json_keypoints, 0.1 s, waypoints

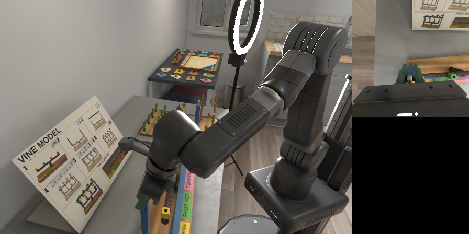R 658 51 221, 30 -17 -94, -48 -88 0, 17. Base. Camera 742 434 692, -34 -79 -51, -93 37 4
{"arm": {"points": [621.6, 70.7, 333.5, 666.5, 67.3, 220.7, 648.6, 34.4, 220.8]}, "base": [0.0, 0.0, 0.000]}

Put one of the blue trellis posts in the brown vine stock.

{"arm": {"points": [625.2, 69.4, 328.1, 665.7, 57.6, 215.3, 655.8, 40.1, 215.3]}, "base": [-0.2, 0.0, 0.000]}
